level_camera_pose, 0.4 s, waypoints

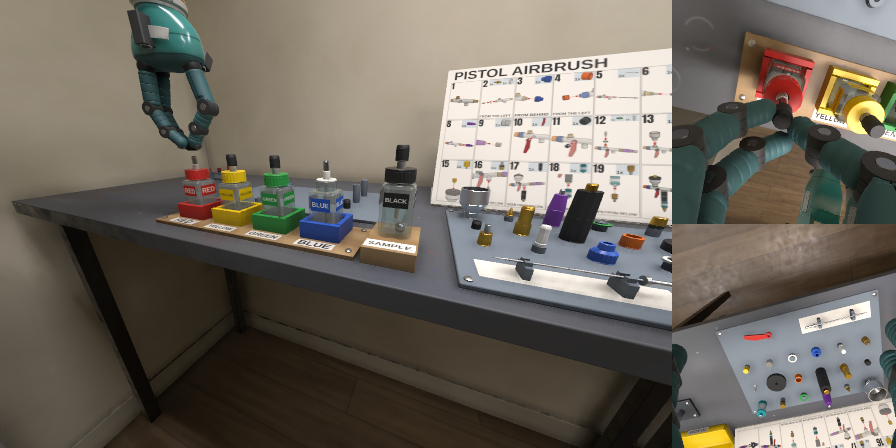R 245 -138 55, 0 100 0, -83 0 56, 126, tips 0 -75 146, 12 74 147, -12 74 147. L -221 -5 356, 0 100 -1, 99 0 -17, 1, tips 0 11 145, 12 -13 147, -12 -1 145. Base. Head 34 20. Camera 121, 0 35 94, 100 0 0
R561465264500600500417500556126t500500500i500500500m500500500 L445499339500600499599500483001t500500500i500500500m500500500 B500500500 E500500

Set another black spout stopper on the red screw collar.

L445502339500600499598500483000t500497499i500504498m500499500
